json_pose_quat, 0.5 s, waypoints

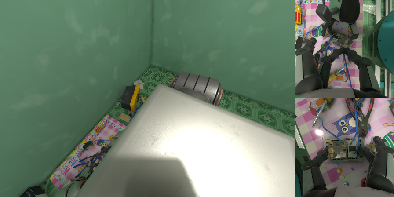R 408 1 297, 24 58 -78, 92 -39 -1, 65, tips 0 -48 145, 23 78 145, 0 35 145, -23 80 144. L 375 63 401, 10 -54 -84, -99 3 -14, 0, tips 0 7 146, 23 -77 145, 0 -5 148, -23 -77 145. Base. Camera 87 -63 1206, 30 -51 -80, -86 -51 0
{"right": {"position": [0.408, 0.001, 0.297], "rotation": [0.186, -0.787, -0.519, -0.276], "gripper": 0.065, "thumb": [0.000, -0.048, 0.145], "index": [0.023, 0.078, 0.145], "middle": [0.000, 0.035, 0.145], "ring": [-0.023, 0.080, 0.144]}, "left": {"position": [0.375, 0.063, 0.401], "rotation": [0.153, 0.654, -0.700, 0.242], "gripper": 0.000, "thumb": [0.000, 0.007, 0.146], "index": [0.023, -0.077, 0.145], "middle": [0.000, -0.005, 0.148], "ring": [-0.023, -0.077, 0.145]}, "base": [0.000, 0.000, 0.000]}

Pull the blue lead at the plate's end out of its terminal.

{"right": {"position": [0.406, -0.004, 0.286], "rotation": [0.181, -0.787, -0.523, -0.272], "gripper": 0.050, "thumb": [0.000, -0.016, 0.139], "middle": [0.000, -0.005, 0.131], "ring": [-0.023, 0.078, 0.145]}, "left": {"position": [0.373, 0.081, 0.455], "rotation": [0.156, 0.652, -0.700, 0.244], "thumb": [0.000, -0.021, 0.128], "index": [0.023, -0.078, 0.145], "middle": [0.000, 0.035, 0.118]}}
